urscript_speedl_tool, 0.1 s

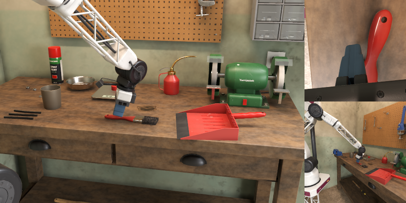R -135 508 1233, -29 96 -3, -11 0 99, 0. Camera 551, 0 35 94, 100 0 0

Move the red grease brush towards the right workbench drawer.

speedl(in_tool([-0.001, -0.005, -0.001, -0.01, 0.00, -0.04]), a=5)
rq_move(146)
